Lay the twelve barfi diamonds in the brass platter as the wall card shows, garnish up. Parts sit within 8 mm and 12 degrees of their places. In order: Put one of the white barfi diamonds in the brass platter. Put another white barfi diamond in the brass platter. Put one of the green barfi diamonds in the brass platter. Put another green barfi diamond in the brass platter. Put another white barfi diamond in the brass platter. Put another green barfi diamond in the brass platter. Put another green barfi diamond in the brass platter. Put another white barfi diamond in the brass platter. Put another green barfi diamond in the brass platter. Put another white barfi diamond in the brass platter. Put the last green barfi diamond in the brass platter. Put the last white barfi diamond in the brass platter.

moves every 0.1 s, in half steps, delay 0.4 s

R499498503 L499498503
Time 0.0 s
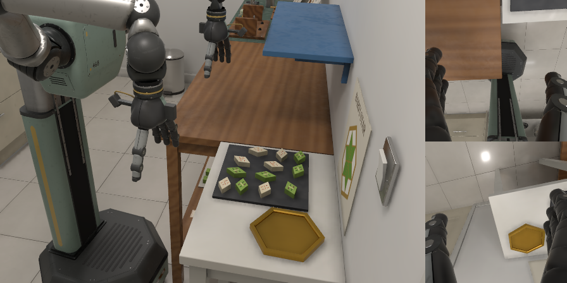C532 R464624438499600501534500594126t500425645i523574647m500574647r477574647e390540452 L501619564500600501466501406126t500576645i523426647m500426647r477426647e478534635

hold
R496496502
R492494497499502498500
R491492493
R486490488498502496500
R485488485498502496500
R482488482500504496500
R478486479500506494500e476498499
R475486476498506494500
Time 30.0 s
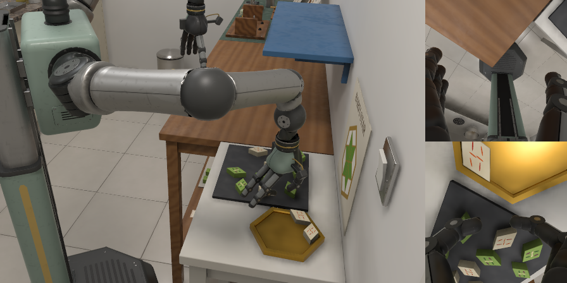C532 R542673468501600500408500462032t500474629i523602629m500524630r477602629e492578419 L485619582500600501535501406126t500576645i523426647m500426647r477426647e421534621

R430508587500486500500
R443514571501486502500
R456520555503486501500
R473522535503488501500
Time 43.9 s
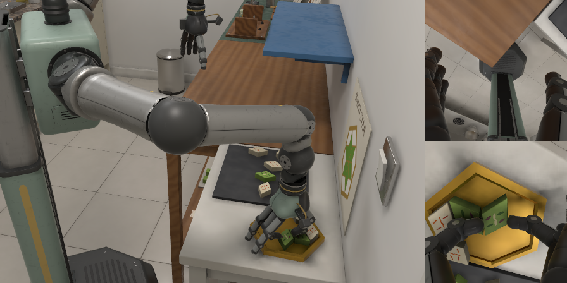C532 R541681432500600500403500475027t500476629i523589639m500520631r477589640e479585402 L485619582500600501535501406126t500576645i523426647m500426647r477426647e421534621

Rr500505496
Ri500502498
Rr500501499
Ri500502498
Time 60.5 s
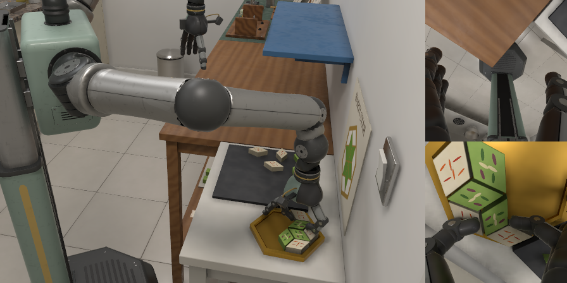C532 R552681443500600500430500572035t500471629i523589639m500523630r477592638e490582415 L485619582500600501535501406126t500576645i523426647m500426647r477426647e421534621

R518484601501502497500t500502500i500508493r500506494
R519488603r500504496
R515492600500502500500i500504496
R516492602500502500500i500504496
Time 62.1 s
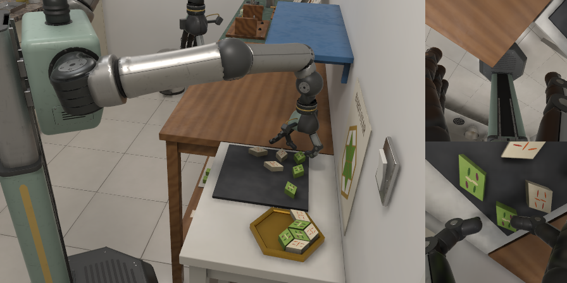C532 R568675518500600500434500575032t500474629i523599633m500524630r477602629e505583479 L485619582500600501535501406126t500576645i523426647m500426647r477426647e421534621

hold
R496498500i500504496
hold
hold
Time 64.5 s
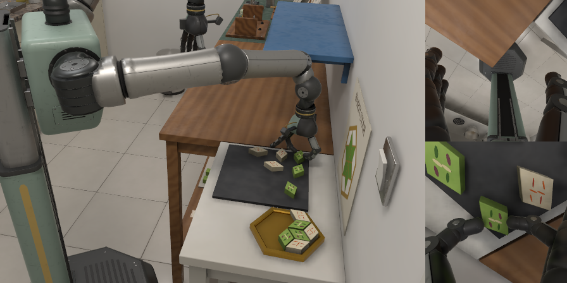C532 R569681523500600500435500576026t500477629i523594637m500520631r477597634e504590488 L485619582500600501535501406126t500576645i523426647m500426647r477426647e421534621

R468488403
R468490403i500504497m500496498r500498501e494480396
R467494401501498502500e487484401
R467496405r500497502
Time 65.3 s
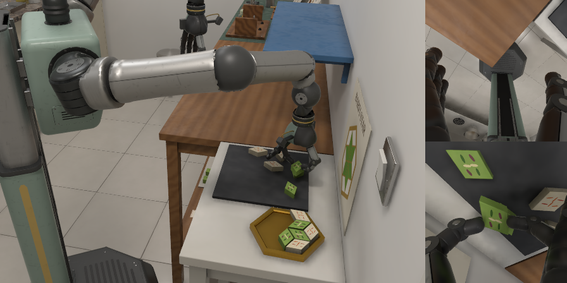C532 R559673493501600501433500574025t500477629i523591639m500520631r477590639e504578451 L485619582500600501535501406126t500576645i523426647m500426647r477426647e421534621

R466502404
R467502405498498501500e462504434
R473506418498498501500e468504450
R479506439
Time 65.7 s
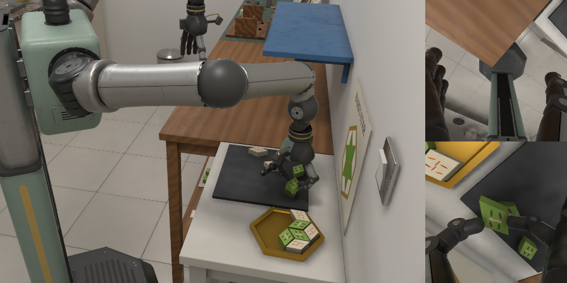C532 R553673472501600500432500573025t500477629i523591639m500520631r477589640e498578431 L485619582500600501535501406126t500576645i523426647m500426647r477426647e421534621

R487508464
R492510482498498501500
hold
R496500500
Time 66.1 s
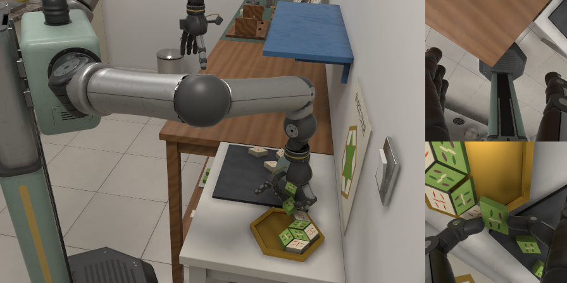C532 R547674453500600500431500572025t500477629i523591639m500520631r477589640e489579415 L485619582500600501535501406126t500576645i523426647m500426647r477426647e421534621

hold
hold
R498502501
R500506500500502500500
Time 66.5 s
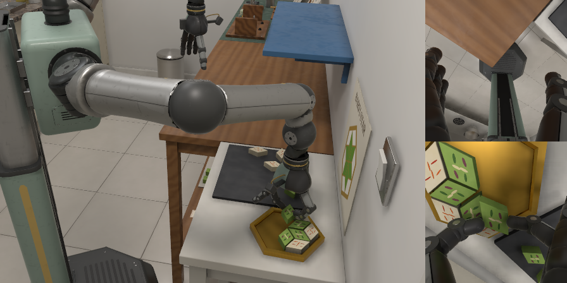C532 R546676449500600500430500572025t500477629i523591639m500520631r477589640e487581412 L485619582500600501535501406126t500576645i523426647m500426647r477426647e421534621

R498512501
R496518502
R496518502
R498512501i500503498m500497499
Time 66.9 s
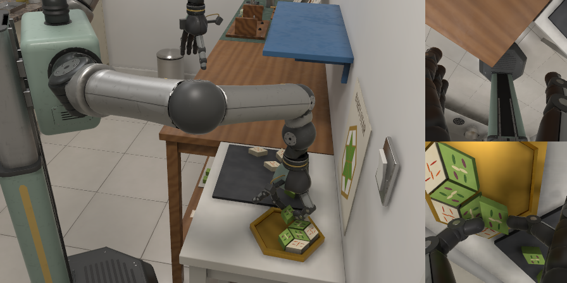C532 R546676449500600500430500572025t500477629i523591639m500520631r477589640e487581412 L485619582500600501535501406126t500576645i523426647m500426647r477426647e421534621

R498504501t500501500i500501499m500499500
Rt500499500i500499500m500501500
Ri500499501
Rt500498500m500502500
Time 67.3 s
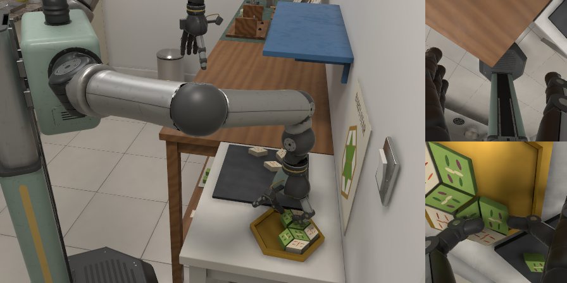C532 R546680449500600500431500572025t500477629i523591639m500520631r477589640e488583412 L485619582500600501535501406126t500576645i523426647m500426647r477426647e421534621

Rt500497500i500505497m500504500r500506496
R498498501t500498500i500508494r500510493
Ri500506495r500511492
Ri500507494r500508494
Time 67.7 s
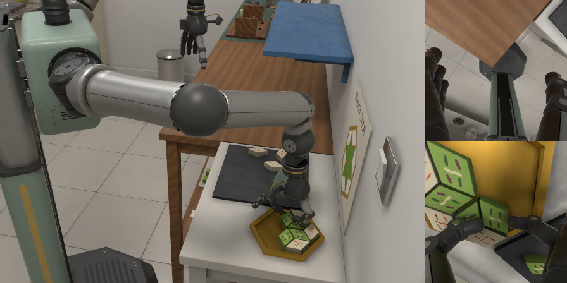C532 R546681449500600500431500572027t500476629i523591638m500521631r477589640e488583412 L485619582500600501535501406126t500576645i523426647m500426647r477426647e421534621

Ri500505495r500505496
Ri500504496
hold
Ri500502499r500501499
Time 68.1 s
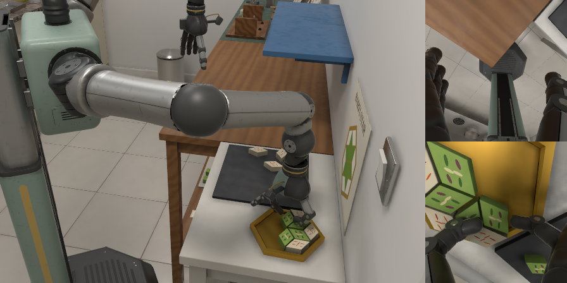C532 R546681449500600500431500572032t500474629i523597634m500524631r477599633e488583412 L485619582500600501535501406126t500576645i523426647m500426647r477426647e421534621

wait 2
R497486503501502497500
R496474510501506497500
R492470534500510500500
R490474560500512500500
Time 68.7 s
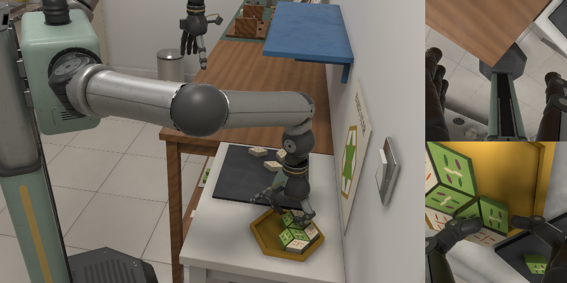C532 R546681449500600500431500572033t500474629i523603629m500524631r477602630e488583412 L485619582500600501535501406126t500576645i523426647m500426647r477426647e421534621

R489478583500512500500
R486482597502512499500e528482547
R485486604501512497500
R484488602501512497500
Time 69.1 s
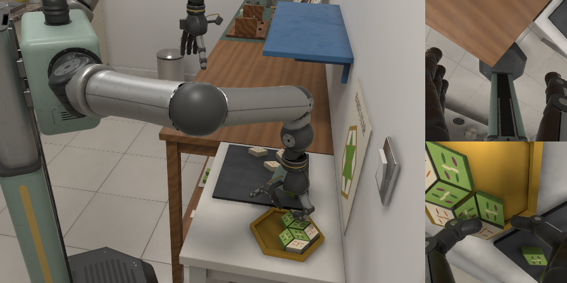C532 R545677452500600500434500575033t500474629i523603629m500524631r477602629e488582412 L485619582500600501535501406126t500576645i523426647m500426647r477426647e421534621

R484492602502512499500
R485496604502512499500
R485498604502512499500e530494578
R485498604502512499500e525478585
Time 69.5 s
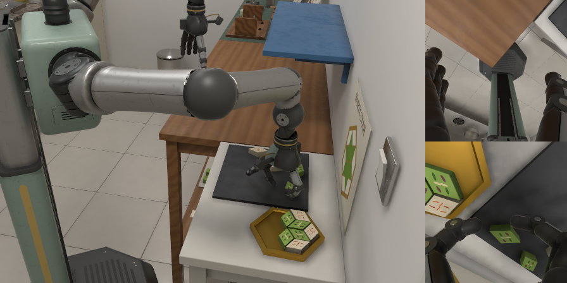C532 R543673472501600500441501581033t500474629i523603629m500524631r477602629e494578422 L485619582500600501535501406126t500576645i523426647m500426647r477426647e421534621

R484500602502512499500e522484588
R484500602501512497500e519496587
R485506599501512497500e516508586
R488508600502512499500e513512588
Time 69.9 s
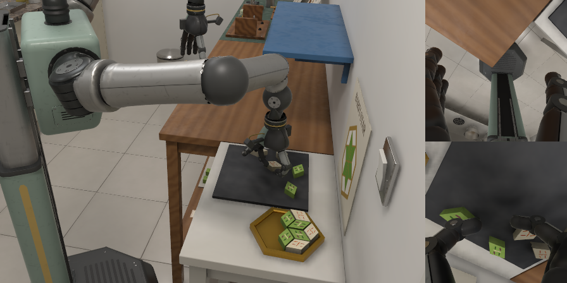C532 R540673494502600501449500586033t500474629i523603629m500524631r477602629e500578436 L485619582500600501535501406126t500576645i523426647m500426647r477426647e421534621

R488514585502512499500
R489516567502512499500
R491518536502510499500
R495518515501506497500
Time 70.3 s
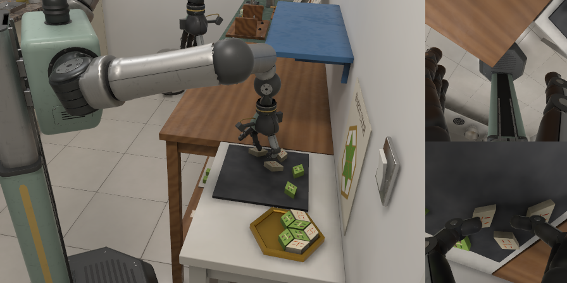C532 R538674517503600500458501591033t500474629i523603629m500524631r477602629e504575455 L485619582500600501535501406126t500576645i523426647m500426647r477426647e421534621

R498512501
R499504498500502500500
hold
hold
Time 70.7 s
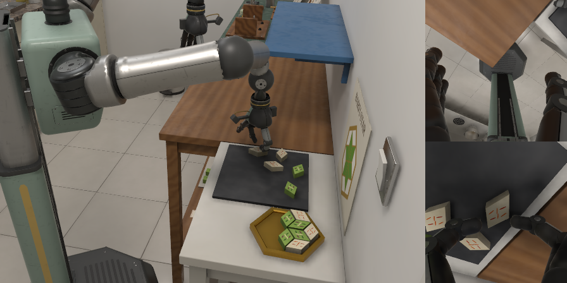C532 R536677531502600501466500594033t500474629i523603629m500524631r477602629e506579468 L485619582500600501535501406126t500576645i523426647m500426647r477426647e421534621

hold
hold
hold
R498498496
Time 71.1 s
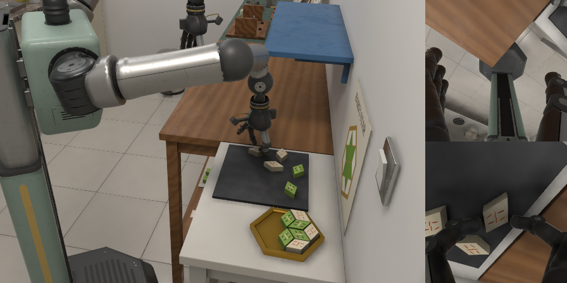C532 R536679532503600500468500595033t500474629i523603629m500524631r477602629e506580468 L485619582500600501535501406126t500576645i523426647m500426647r477426647e421534621

hold
hold
hold
R498506501500498500500
R497514503t500502500m500498500
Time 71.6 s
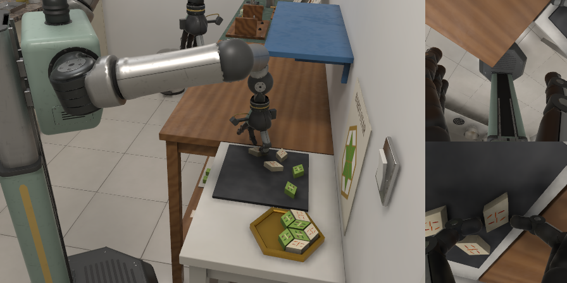C532 R536679531503600501467500595033t500474629i523603629m500524631r477602629e506580468 L485619582500600501535501406126t500576645i523426647m500426647r477426647e421534621

R496510502t500505500m500494500
R497502499
Rt500504500m500494500
Rt500500499m500497498
Rt500500498i500497503m500496497r500496503
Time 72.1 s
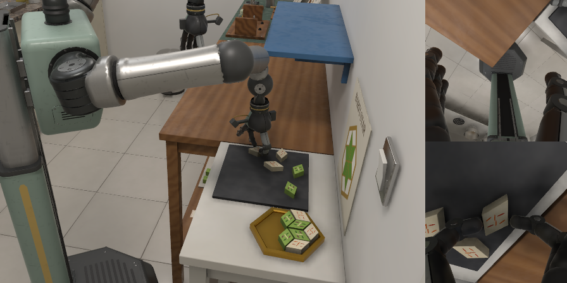C532 R536681532503600500467500594031t500475629i523603629m500523631r477602629e506581469 L485619582500600501535501406126t500576645i523426647m500426647r477426647e421534621

Ri500495505r500494505
R497492499t500503499i500494505m500496499r500494505
R498480496500498500500i500495504r500494505
R499466487500494500500r500494505
R499462472500490500500r500496503
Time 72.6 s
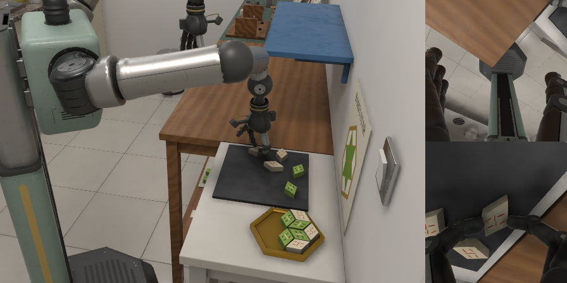C532 R536681532503600501467500594026t500476629i523602630m500520630r477601630e506581469 L484619582500600501535501406126t500576645i523426647m500426647r477426647e421534621

R500468444500488500500i500501499r500499501
R501478415498486501500r500501499e492480428
R503486399498486501500e488484418
R505490396499488503500e485494417
